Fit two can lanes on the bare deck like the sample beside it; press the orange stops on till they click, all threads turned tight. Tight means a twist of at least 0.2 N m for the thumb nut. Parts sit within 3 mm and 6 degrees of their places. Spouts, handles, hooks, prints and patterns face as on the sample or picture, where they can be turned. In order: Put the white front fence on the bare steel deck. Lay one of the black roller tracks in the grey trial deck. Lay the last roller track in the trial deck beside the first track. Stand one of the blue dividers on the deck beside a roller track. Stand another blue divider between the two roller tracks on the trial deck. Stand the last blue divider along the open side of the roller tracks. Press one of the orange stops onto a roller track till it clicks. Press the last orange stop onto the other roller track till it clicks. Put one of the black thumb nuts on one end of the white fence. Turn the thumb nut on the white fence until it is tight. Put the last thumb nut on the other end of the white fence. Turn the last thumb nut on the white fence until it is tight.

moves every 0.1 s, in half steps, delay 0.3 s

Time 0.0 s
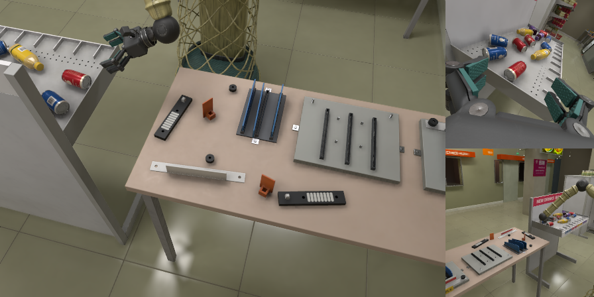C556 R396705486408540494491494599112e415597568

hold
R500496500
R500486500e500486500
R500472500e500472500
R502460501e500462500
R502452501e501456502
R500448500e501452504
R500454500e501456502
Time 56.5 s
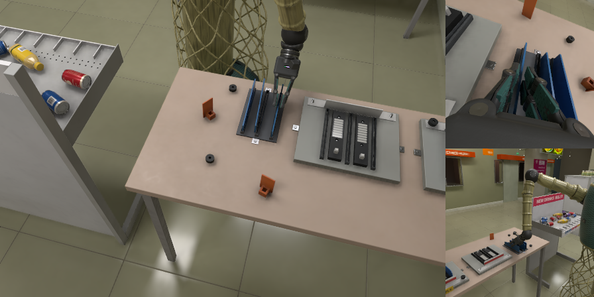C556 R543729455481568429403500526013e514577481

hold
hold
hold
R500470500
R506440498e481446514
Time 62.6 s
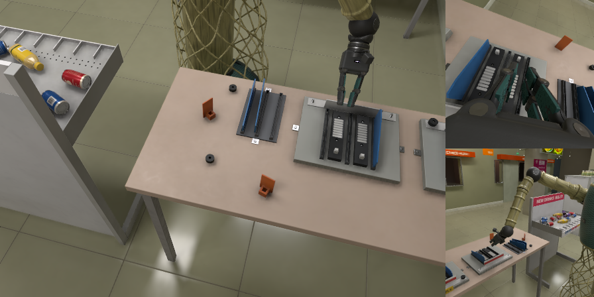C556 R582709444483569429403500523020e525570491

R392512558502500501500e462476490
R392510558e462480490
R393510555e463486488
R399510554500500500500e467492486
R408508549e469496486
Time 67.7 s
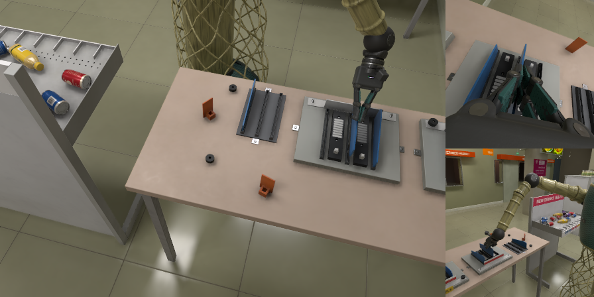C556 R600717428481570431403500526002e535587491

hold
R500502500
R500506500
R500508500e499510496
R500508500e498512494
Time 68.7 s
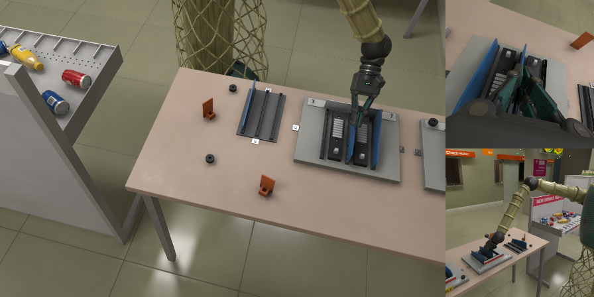C556 R600721428482570431403500526002e535590490

R500510500
R500510500
R500508500
R500506500
hold
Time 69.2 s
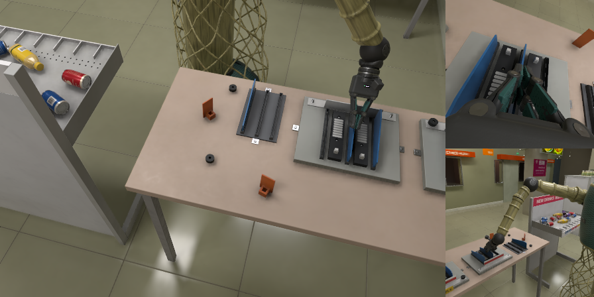C556 R600724428481570431403500526002e536592490

hold
R500506500500500500514
hold
hold
R500498500
hold
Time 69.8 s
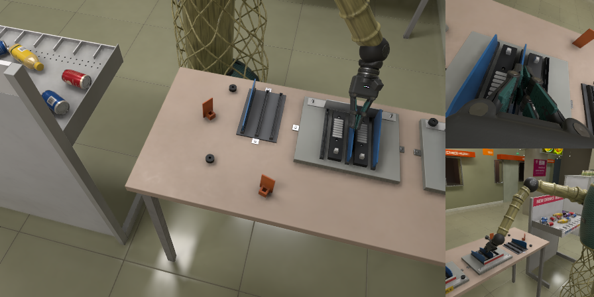C556 R600725428482570431403500526019e536593490

hold
hold
hold
R498474501
R493448504e481456499
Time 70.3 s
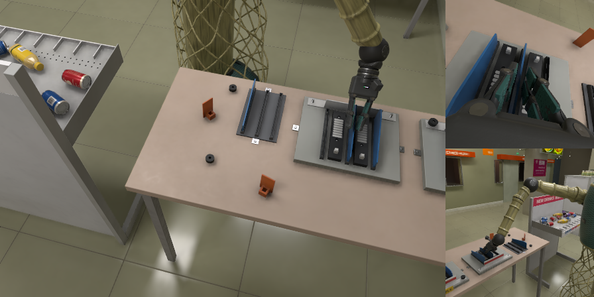C556 R600725428482570431403500526020e536592490

R469434517e468434497
R441440533e458420499
R417462544e459424501
R403486553501500502500e460440499
R399500556e462452496
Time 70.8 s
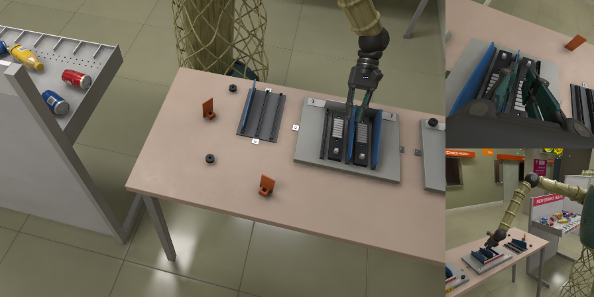C556 R594712432482570430403501526020e530579490

R396506557e463460496
R396506557e465468495
R397506556e465472495
R396506557e465476493
R399506556501502502500e467480493
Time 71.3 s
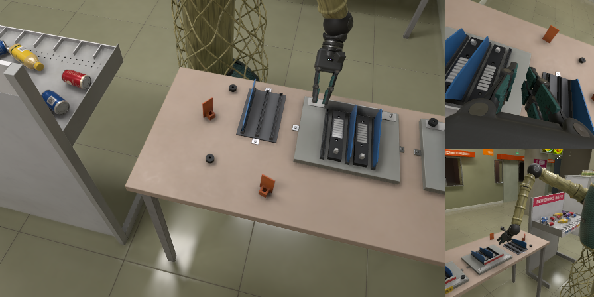C556 R567711447483570430403501525020e520565490

R397506556e466484491
R399506556e468490488
R405506552e470494488
R414506547e474498489
R434504538e479500491
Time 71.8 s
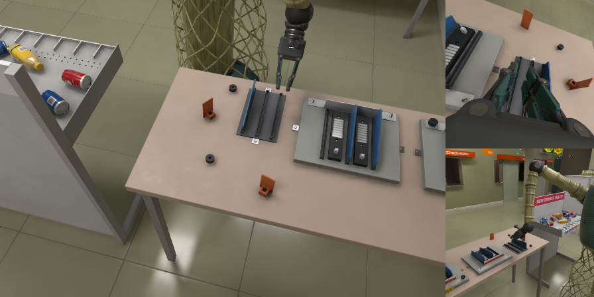C556 R539713462482570430403500525020e510560487

R451502526e483502492
R475502515
hold
hold
hold
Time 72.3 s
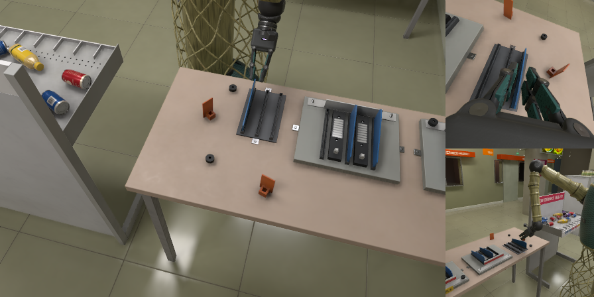C556 R523714471482570430403500525020e504559485

R492508479500500500494
R482518459
R479536456
R486550465e495546474
R493554481e504552476
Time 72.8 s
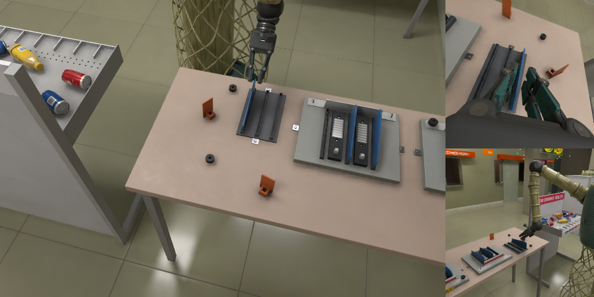C556 R521716467481570431403500526013e503561484

R498546494e510548483
R502532499e509532489
R501518502e505518495
Re501508498
hold
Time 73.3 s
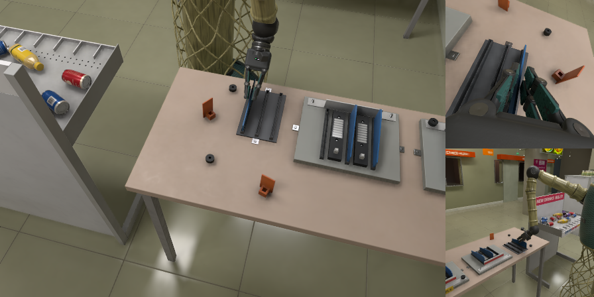C556 R519728461481570431403500526014e504572478

hold
R500500500500500500486
hold
hold
hold
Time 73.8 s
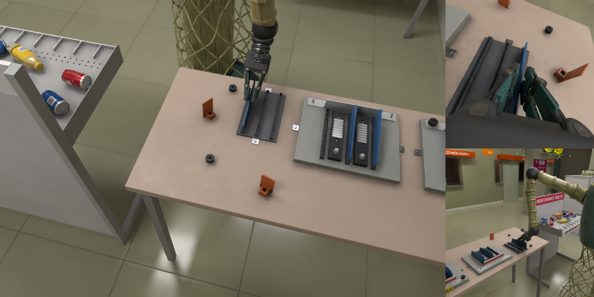C556 R519729462482570431403500526013e504574478

hold
hold
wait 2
R502470501
R512440497
R541432484e496436528
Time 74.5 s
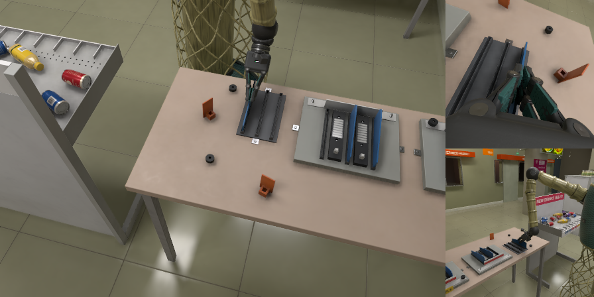C556 R519729462482570431403500526003e504574478

R574442469e513452530
R601466453e534478526
R614490447e547506520
R616504446e554524514
R616504448e551530511
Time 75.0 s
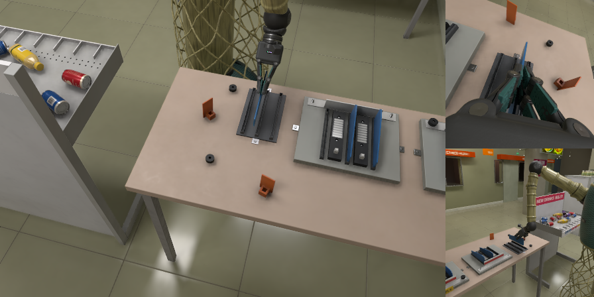C556 R537715453481570431403500526003e506561485

R614504449e548534509
R614506449e548540507
R609506450e545542506
R598510458e541544505
R567516471e530540502
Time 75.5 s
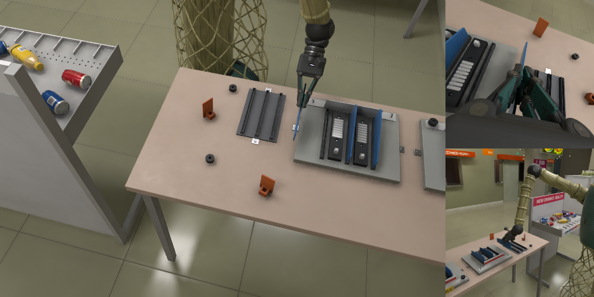C556 R568716439481570431404499526003e520569488

R541518482
R516512491
hold
hold
hold
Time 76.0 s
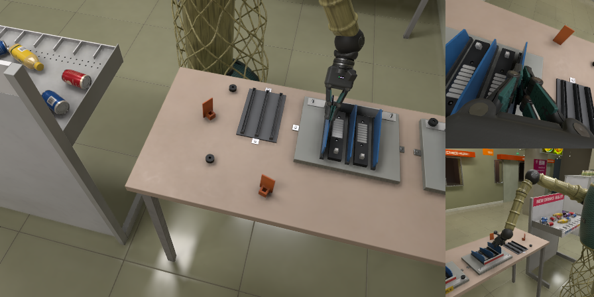C556 R581720433481570431403500526003e528579489

R500502500
R500506500
R501508502
R501510502
R501510502
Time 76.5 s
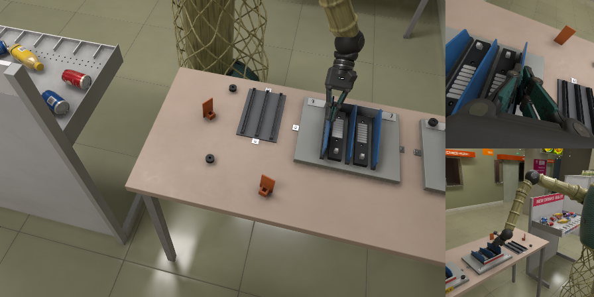C556 R581721433481570431403500526003e528579489

R501510502
R500510500
R500512500
R500512500
R499514498502498499500
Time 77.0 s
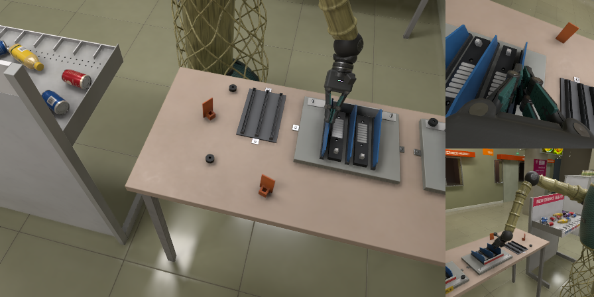C556 R581723433481569430403500526003e529581489

R499510498
hold
hold
R499506498500500500514
R498504499
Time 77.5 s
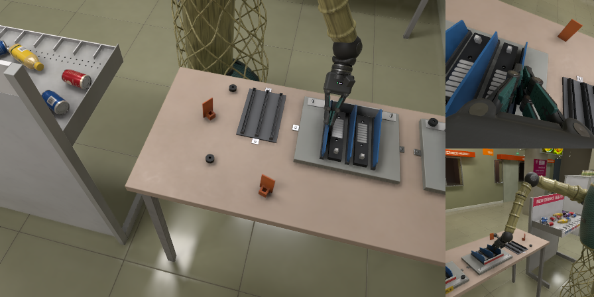C556 R581726433482570430403500525003e530583489

hold
hold
R501498502
hold
hold
